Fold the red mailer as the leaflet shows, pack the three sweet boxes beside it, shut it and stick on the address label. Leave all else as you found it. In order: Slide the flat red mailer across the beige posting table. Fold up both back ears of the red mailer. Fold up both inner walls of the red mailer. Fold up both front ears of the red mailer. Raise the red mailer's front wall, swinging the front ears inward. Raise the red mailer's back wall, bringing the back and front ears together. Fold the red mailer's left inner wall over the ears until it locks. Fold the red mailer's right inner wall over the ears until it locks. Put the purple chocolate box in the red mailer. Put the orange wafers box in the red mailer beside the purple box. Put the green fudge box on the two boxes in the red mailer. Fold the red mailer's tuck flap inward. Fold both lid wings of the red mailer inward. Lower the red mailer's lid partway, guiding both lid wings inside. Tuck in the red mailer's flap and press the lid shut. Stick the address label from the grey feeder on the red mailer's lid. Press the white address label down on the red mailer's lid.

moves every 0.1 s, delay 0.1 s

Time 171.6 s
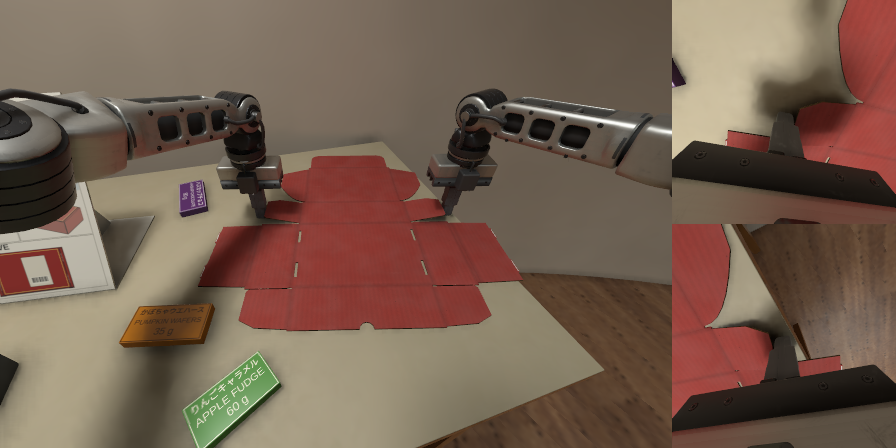C542 R560595365500600500600500502000e597533303 L461595363500600500600500503000e435527296 E490542

R478472499 L523473501
R469474499 L531475500
R461480499e480489511 L539481500500500498500
R459491499499500503500e480492510 L542491501500500497500
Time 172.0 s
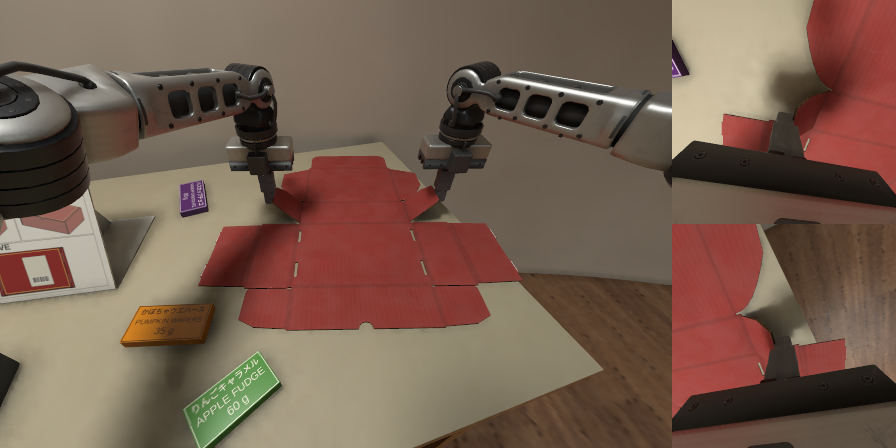C542 R550583365500600500600500502000e591528307 L470583363500600500600500503000e445522297 E490542

R461500500500500506500 L539500501500500494500
R466510499500500508500 L535510501500500493500
R471517499500500508500 L529517501500500493500
R478522500500500506500 L523522501500500494500
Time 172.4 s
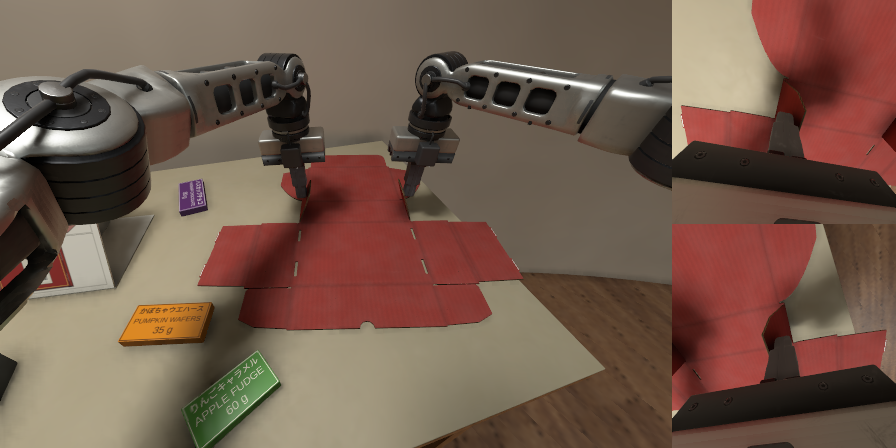C542 R536583364493600500600507502000e586528309 L485583363507600500600493503000e454526297 E490542

R484524500500500504500 L516524501500500495500
R489520500 L511520500
R494511500500500501500 L506511500
R497498500 L502498500
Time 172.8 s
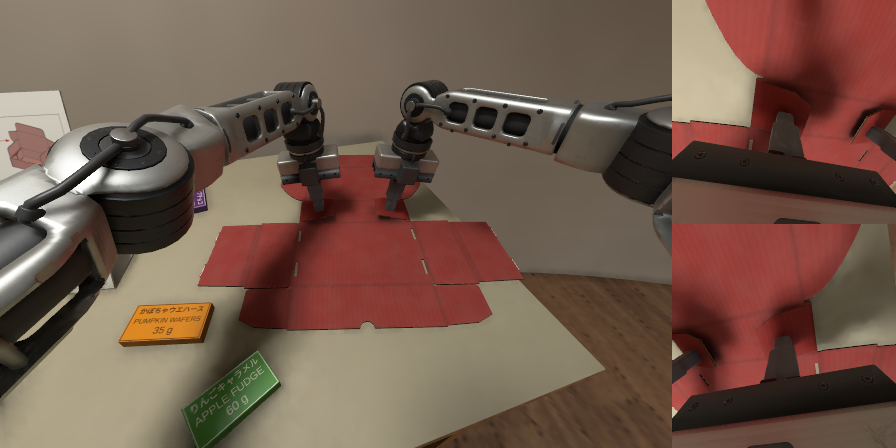C542 R529592364487599500599513502000e584533310 L492592363514599500599486503000e460533296 E490542

R500484500500500499500 L500484501501500501500
R500473498 L500473499501500502500
R499471493500500498500 L500471493500500502500
R499472489500500497500 L501473489499500502500e484472500
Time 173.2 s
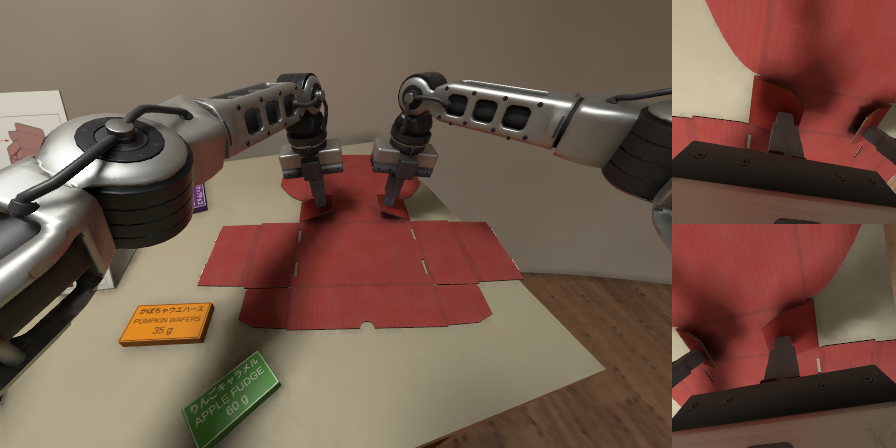C542 R528587364488599500599512502000e583531310 L493587363512599501599488502000e459529296 E490542

R499473488500500497500 L501473488500500503500
R504477485500500498500 L498477485500500503500
R512487479500500498500 L490486479
R518493474 L483493473499500501500
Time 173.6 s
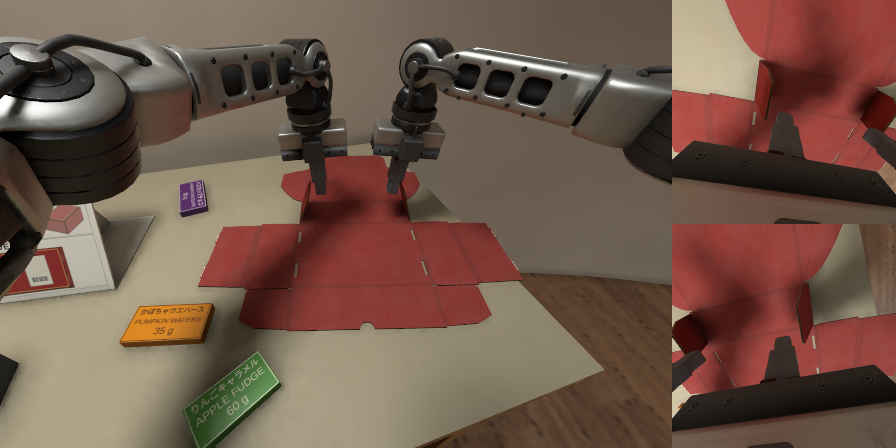C542 R528576359491600500600509502000e586525309 L493576358508600501600492502000e452518296 E490542

R524497472499500498500 L477497471500500501500
R536503476499500498500 L465503473500500502500
R547509480500500498500 L453509477499500502500
R553514485500500498500 L448514481499500502500
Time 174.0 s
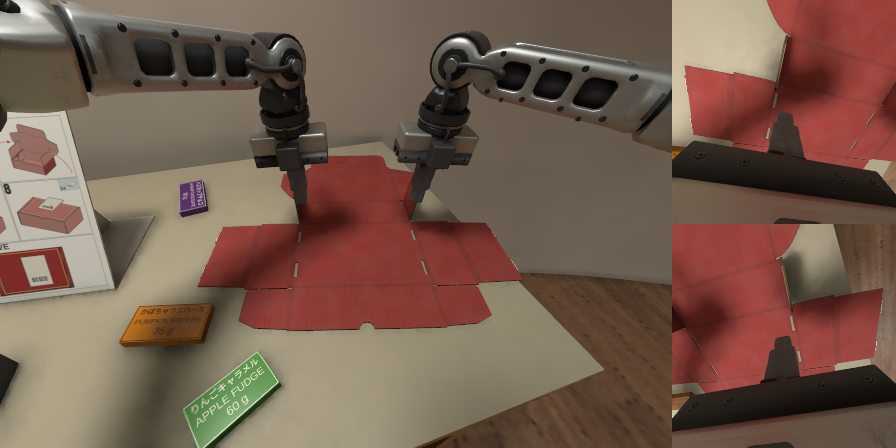C542 R539574348494600500600506502000e598525302 L482575347506600501600494503000e433508292 E490542

R554516488499500498500 L447516485499501502500e459498485
R555517490499500498500 L447517487499501502500e463500484
R555517490500500498500 L447517488500500503500e465502483
R554518490500500497500 L447518487e466505482
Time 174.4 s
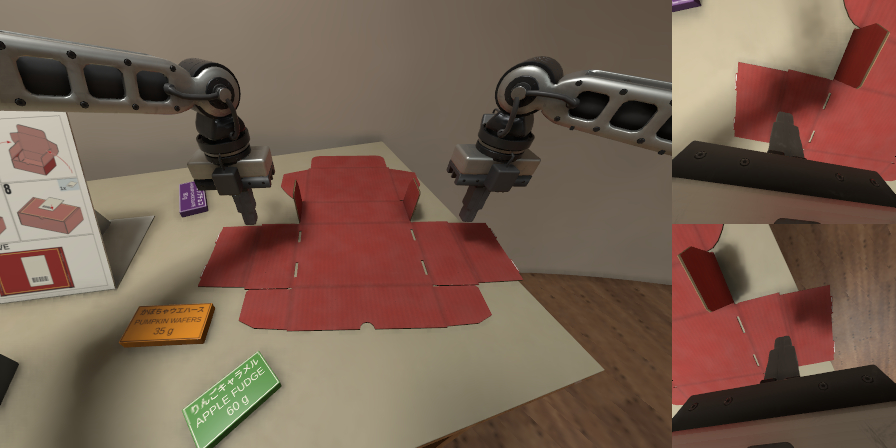C542 R565582341497600500600503502000e615530285 L457582339503600500600497502000e410508284 E490542

R548519491 L451519489500500502500e471506483
R535521494500500498500 L465521492499500502500
R521518496 L480519495
R509511498 L491511498
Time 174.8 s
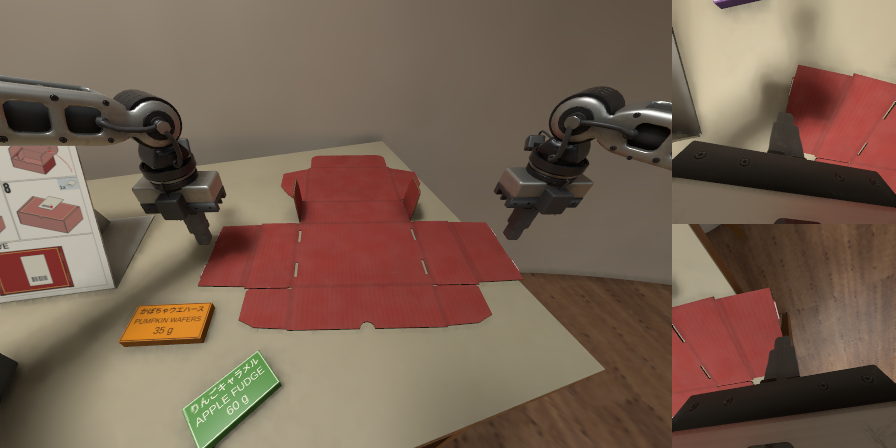C542 R582589338499600500600501502000e620532277 L440589335501600500600499503000e402510279 E490542

hold
hold
hold
hold
R499505501 L501505500
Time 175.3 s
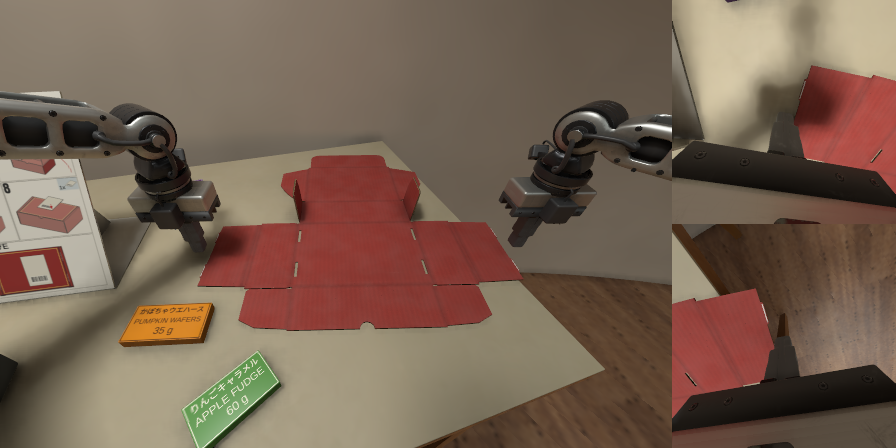C542 R584592338500600500600500502000e621532276 L438592335500600500600500503000e401511278 E490542

R498510501 L502510499e499507502
R497511500499499499500 L502511499e497512502
R496507500 L503507500e498510502
R494504500500500500500 L506504500
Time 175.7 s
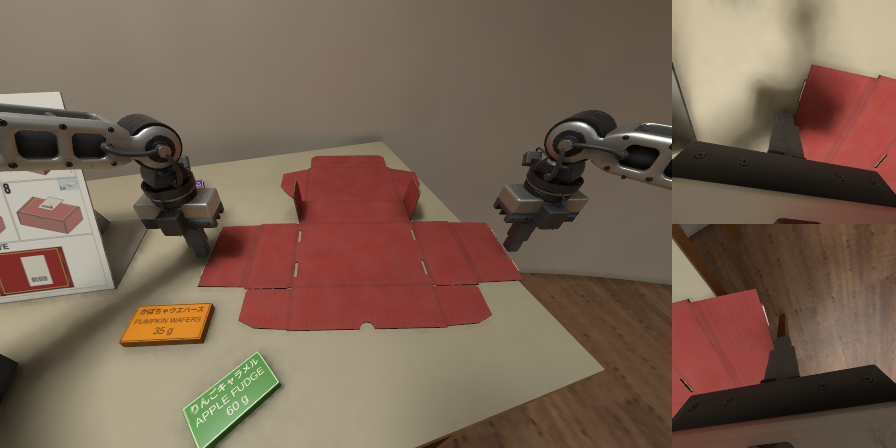C542 R583595338501600499600499503000e621533277 L439595334500600500600500503000e400514279 E490542

R493501500 L509502500
R495500500 L508501500
R496498501 L507500500
R496495501 L507497500500501499500
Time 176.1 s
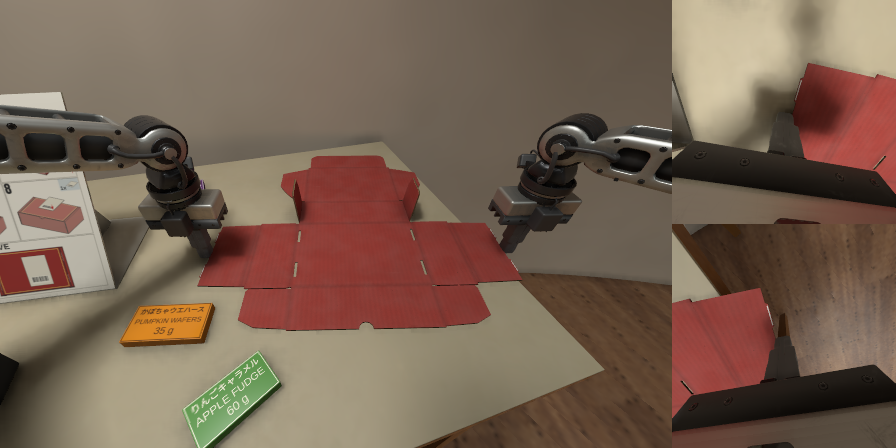C542 R582596338501600500600499502000e620533278 L440595335499600500600501503000e401515280 E490542

R495492500 L506494500
R493488500 L507489500
R492485500 L508485500
R489483500 L511483500
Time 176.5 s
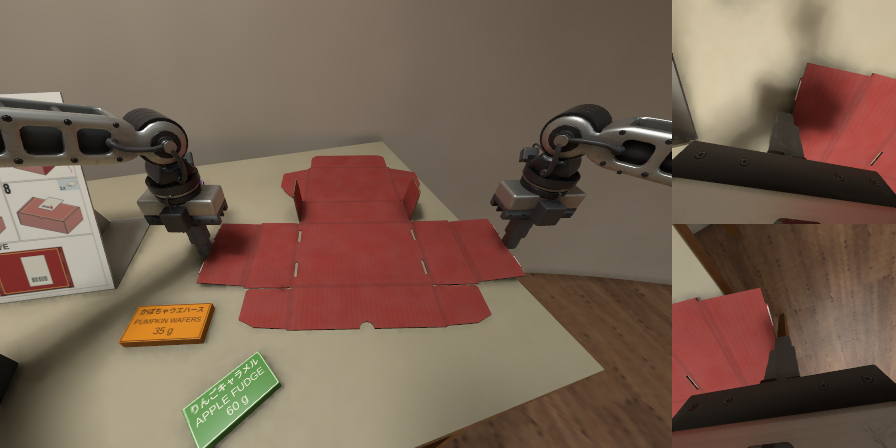C542 R581591338502600500600498502000e620532278 L441592335498600500600502503000e401513280 E490542

R488482500 L513482500
R485483500 L516482500
R483484500 L519484500
R481486500 L521486500
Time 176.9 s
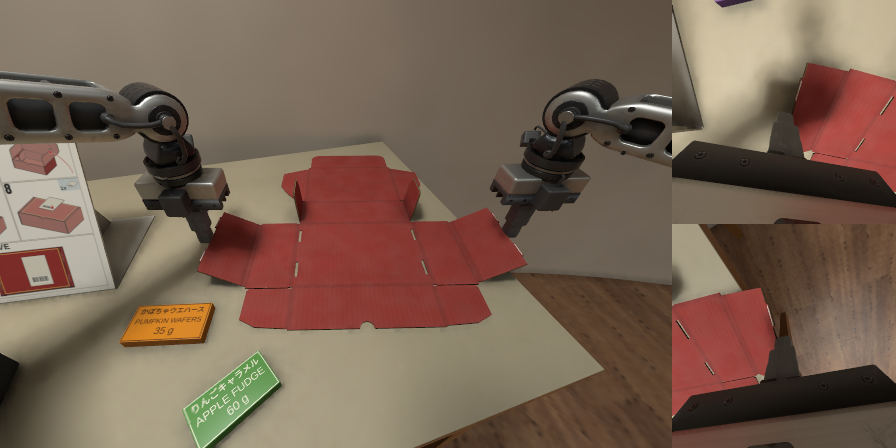C542 R578585338502600500600498502000e619531279 L444585335498600500600502503000e402511280 E490542

R484489500 L518489500
R503497500 L498497500
R523505501 L478506499
R525515501 L475516499e486507492
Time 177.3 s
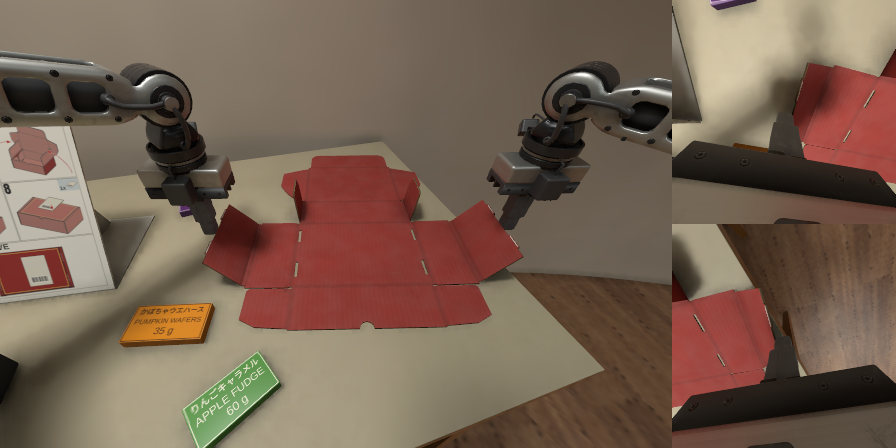C542 R577581338501600499600499503000e618530281 L445581335499600500600501502000e404508280 E490542

R516523500e505502491 L484524499e493507497
R510529500e503502495 L491529500e496512501
R508528501 L493529500e497514503
R499520500 L501520501
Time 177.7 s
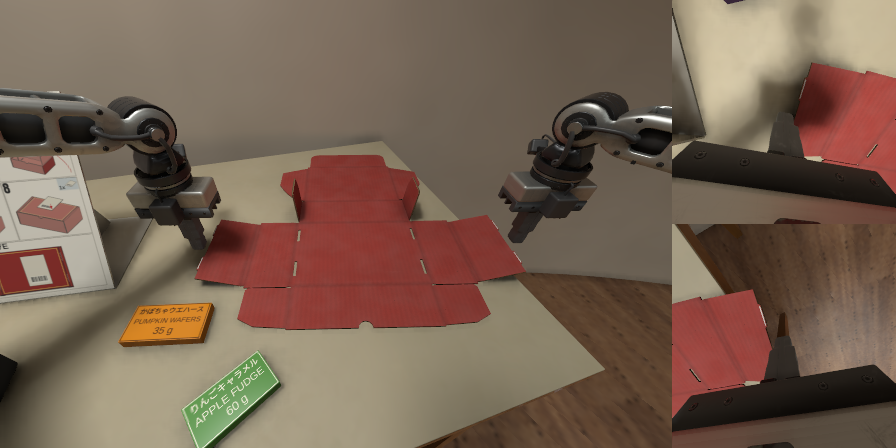C542 R584591338500600499600500503000e621531277 L438591334500600500600500502000e400512278 E490542

R490509500 L510508500
R487493499 L512493500
R488480499 L512480500
R482472500 L519472501
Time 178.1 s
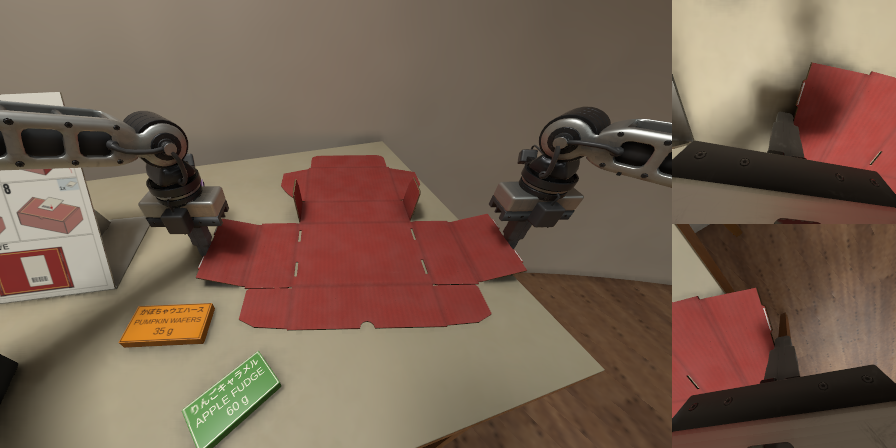C542 R581593338501600500600499503000e620532278 L441593334500600500600500503000e401514280 E490542

R474471500 L527471501
R465475499 L535475501
R460482499 L541482501
R459494499 L542494500e527493513
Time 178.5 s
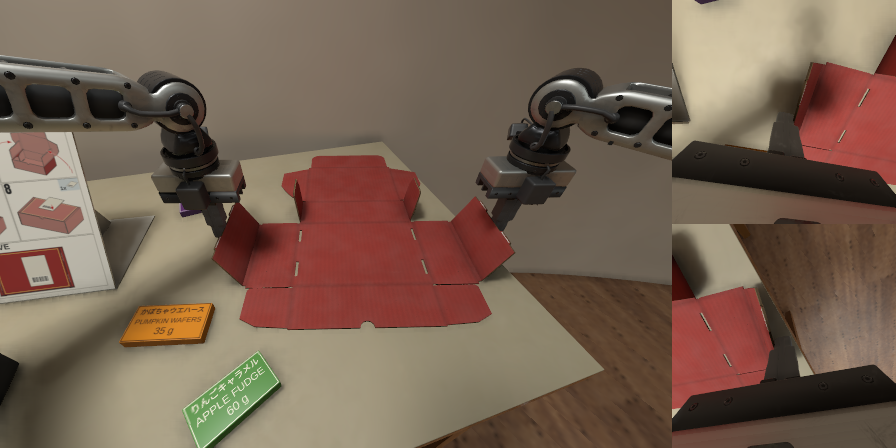C542 R567581338501600500600499503000e616529285 L455581335500600500600500502000e408509283 E490542

R460504499 L539504501
R466514499 L534513501
R474517499 L526517501
R486512499 L515512500
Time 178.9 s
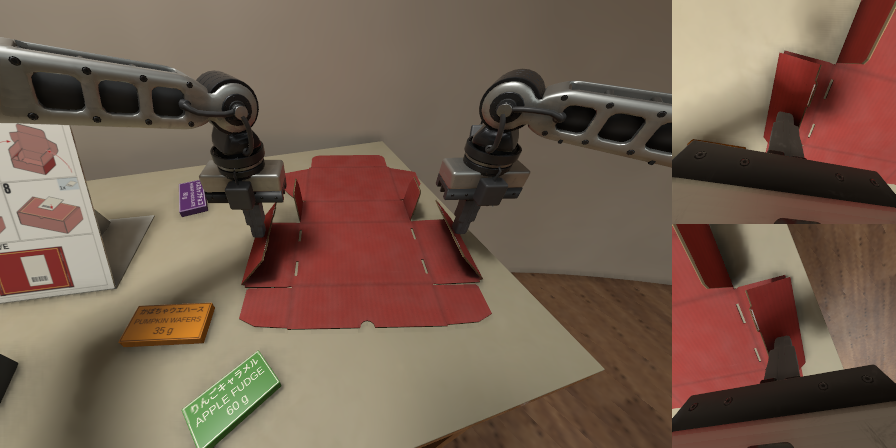C542 R554584337501600500600499503000e610529291 L468584335499600500600501502000e417508287 E490542

hold
R499500500
hold
hold
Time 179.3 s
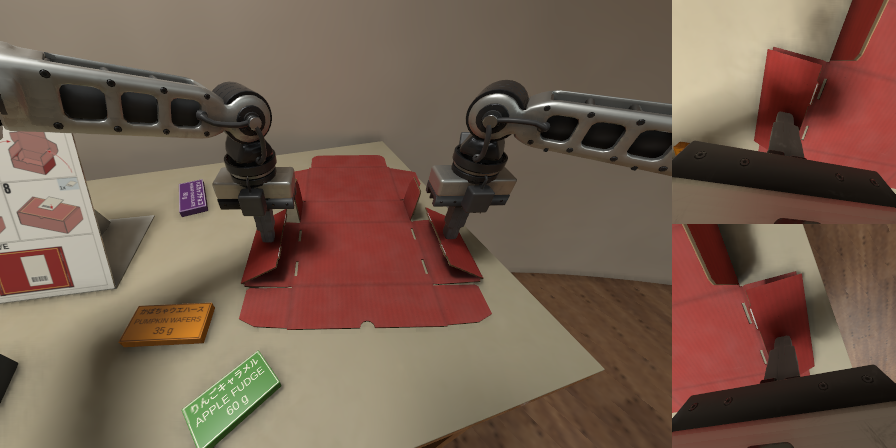C542 R552586337501600500600499503000e608530293 L470586335500600500600500502000e419510289 E490542

hold
R495510500 L505510500
R490518500e494501506 L510519500
R491516500e494501506 L509516500
R496503500 L504504500
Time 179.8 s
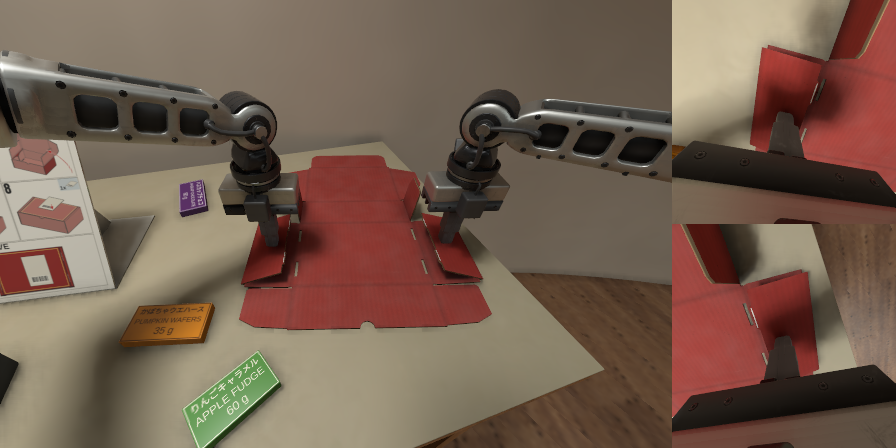C542 R550590337501600499600499503000e607530295 L472590335500600500600500502000e421512290 E490542

R504488500 L496488500
R513476500 L487476500
R524474501 L476474500
R533482501 L467482499
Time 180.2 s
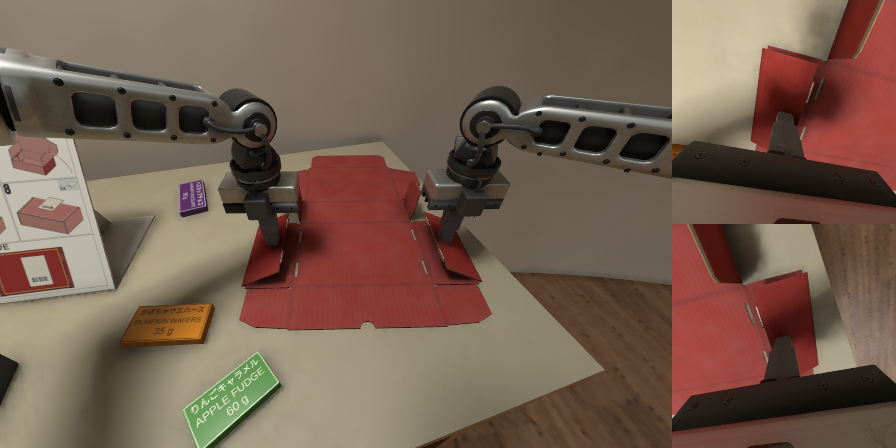C542 R552584337500600500600500503000e610529292 L470585335500600500600500502000e417509288 E490542

R539499501 L462499499e475497486
R538515501 L462515499
R521528501 L479527500
R502532501 L497533500
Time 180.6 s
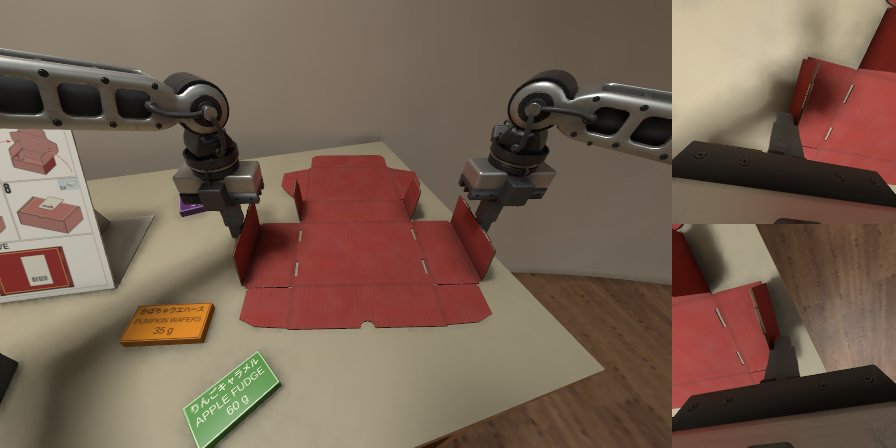C542 R567584338500600500600500503000e616530285 L455584335500600501600500502000e408510284 E490542

R494532501 L506533501
R493518500 L507517501
R492507499 L508507500
R492502500 L509503500
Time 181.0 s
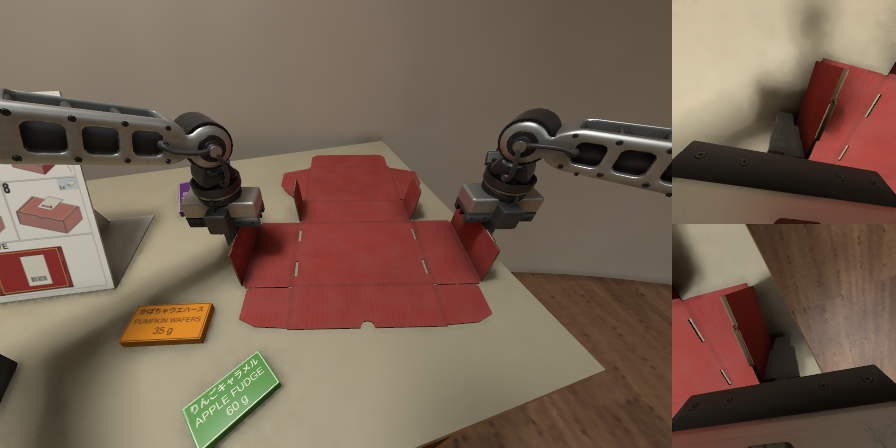C542 R566595338500600499600500503000e615533286 L456595335500600500600500502000e410515286 E490542

R492501500 L508501500
R494500500 L506500500
R496497500 L504497500
R496493500 L504494500
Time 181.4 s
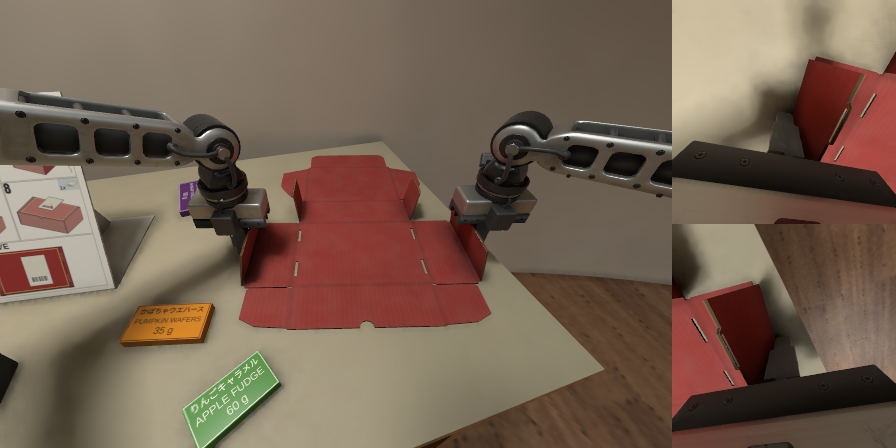C542 R564595338501600500600499502000e614533287 L458595335499600500600501502000e411515287 E490542

R495488500 L505488500
R494484500 L506484500
R491481500e497491503 L509481500
R488480499 L512480500
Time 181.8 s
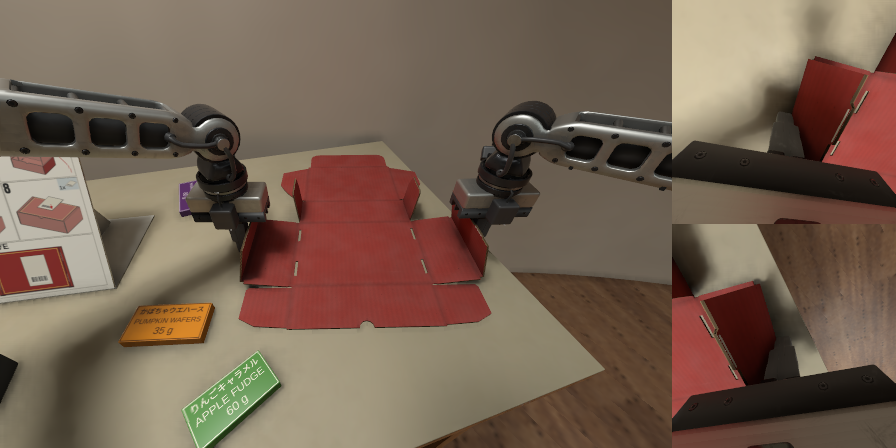C542 R563590338501600500600499502000e614531287 L459590335499600500600501502000e412512286 E490542

R484479499 L516479500
R485482500 L516481500
R502490500 L499489499e496493495
R522498498 L479499496e483496489
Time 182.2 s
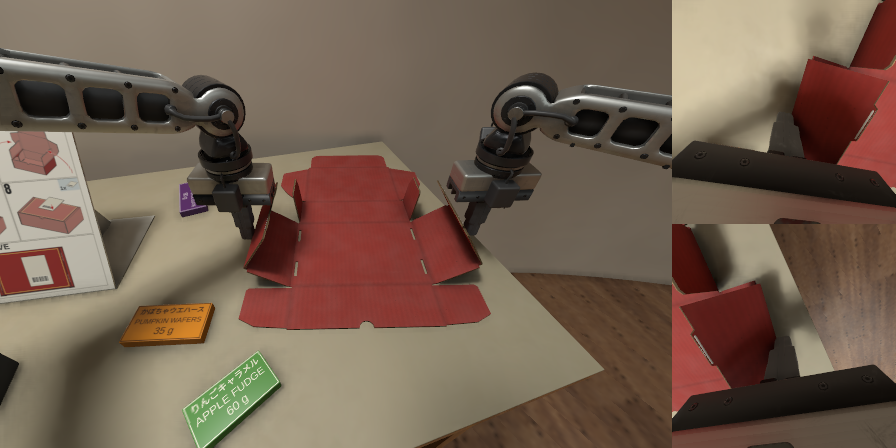C542 R560583338502600500600498502000e612529289 L462583335499600500600501502000e414509286 E490542

R525500483 L474505484
R516500467 L481509469
R508503459 L491508461
R504507459 L499507459
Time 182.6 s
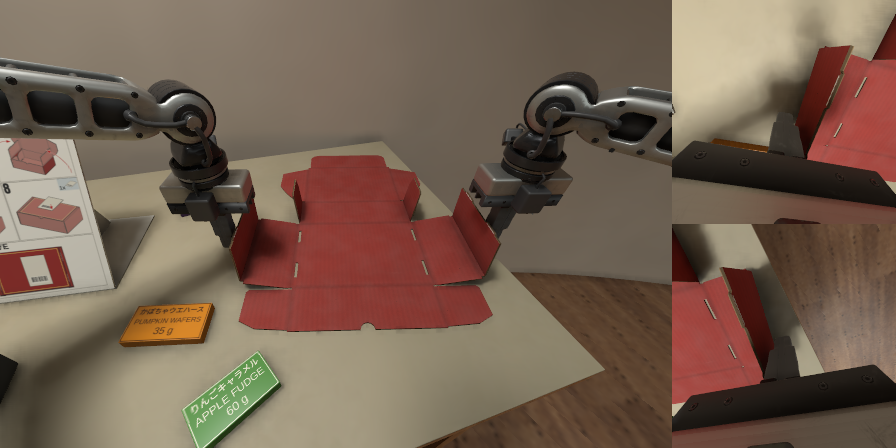C542 R567583331500600500600500503000e619530280 L454585328500600500600500502000e405508280 E490542

R497513461 L508509461
R491517466 L513511465e499496497
R488518475 L514513474e504496502
R489515485 L512512484
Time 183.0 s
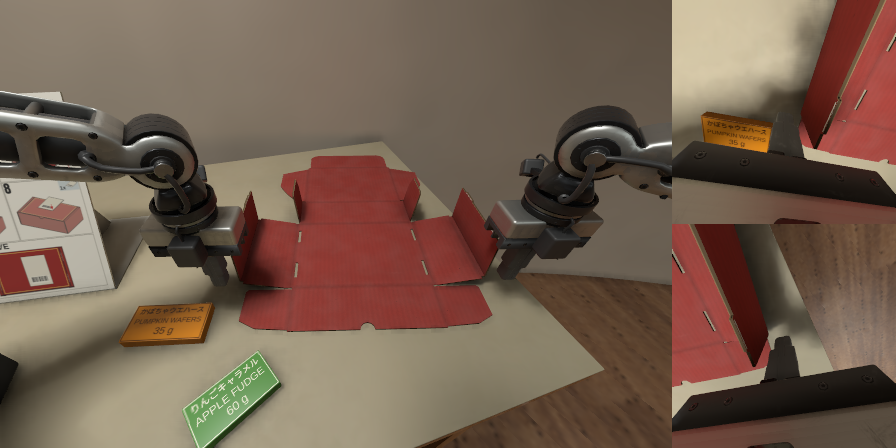C542 R567587314500600500600500503000e624532270 L457588312500600500600500502000e400506276 E490542

R493509493 L507508493
hold
hold
L500500500
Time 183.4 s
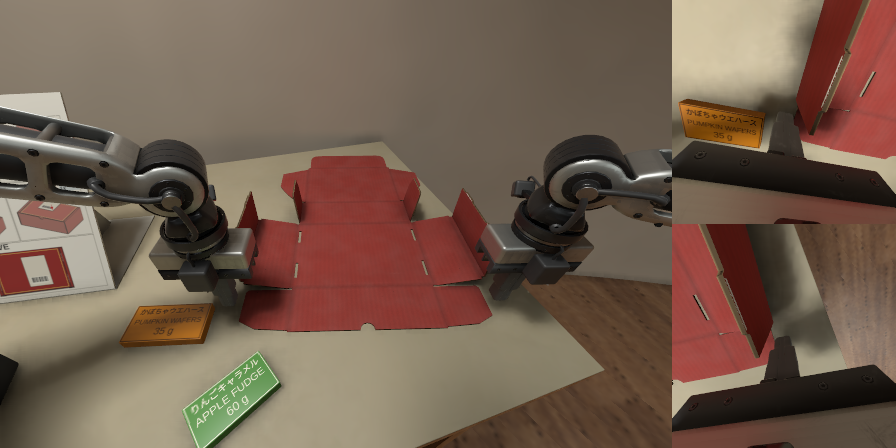C542 R564592310500600500600500503000e624533271 L460592307500600500600500502000e402506277 E490542

R500501500 L500501500
R500505500 L501505499
R500510499 L502510498
R499511499 L503511498
R497508499501500501500 L504508500
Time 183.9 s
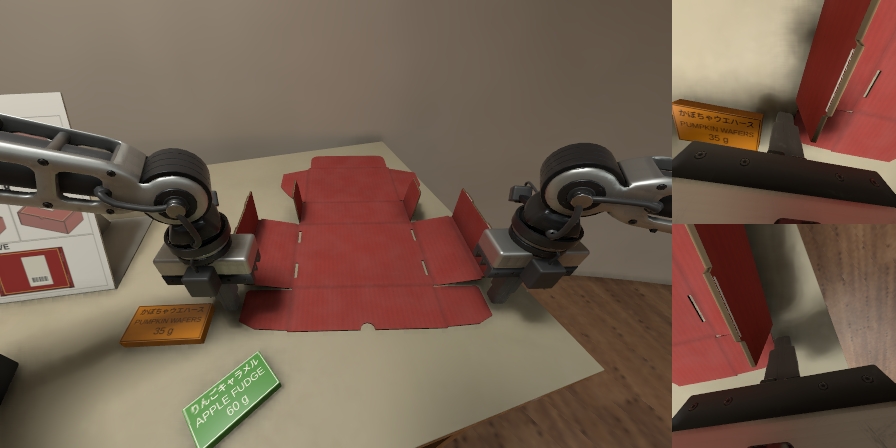C542 R564595310500600500600500503000e624533271 L460595307500600500600500502000e402507278 E490542

R494504500 L506504500
R492502500500500500500 L508503501
R493502500 L508502501
R495500500 L507501501
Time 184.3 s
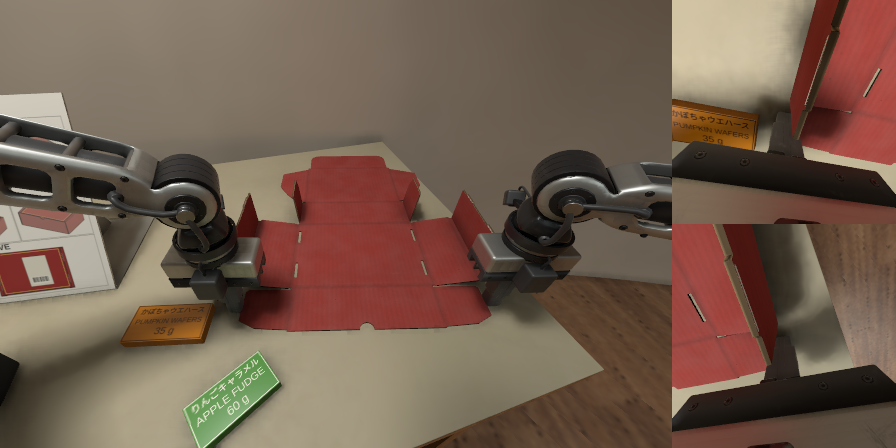C542 R562596310501600500600499502000e623533272 L462596307498600500600502502000e404508280 E490542

R495498500 L507498501
R495494500 L507495501
R493489500 L508489500
R492486499 L509485500
